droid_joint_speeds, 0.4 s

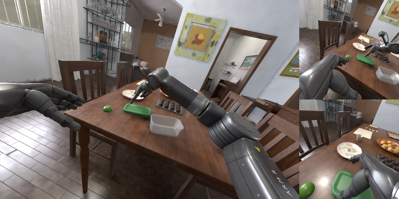R joints 135 41 -93 69 72 -65 75, 804 -282 86, 28 33 -90, 82 -57 5, 96, tips 15 -12 123, 23 106 124, 6 107 125, -10 40 69, -21 39 62. L joints 147 40 -99 110 83 -34 102, 599 -27 144, -3 -82 -57, -100 4 0, 96, tips 16 12 123, 21 -105 124, 4 -106 125, -13 -107 122, -28 -105 102. Torso joints 29. Camera 323 -49 325, 75 -53 -39, -47 -85 24

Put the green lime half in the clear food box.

[0.00, -0.06, 0.01, -0.04, 0.03, 0.00, -0.16, 0.24, 0.000, 0.046, 0.004, 0.000, -0.042, 0.004, 0.001, -0.033, 0.000, 0.000, 0.000, 0.000, 0.000, 0.000, 0.000, 0.00, 0.00, 0.00, 0.00, 0.00, 0.00, 0.00, 0.00, 0.000, 0.000, 0.000, 0.000, 0.000, 0.000, 0.000, 0.000, 0.000, 0.000, 0.000, 0.000, 0.000, 0.000, 0.000, 0.000]
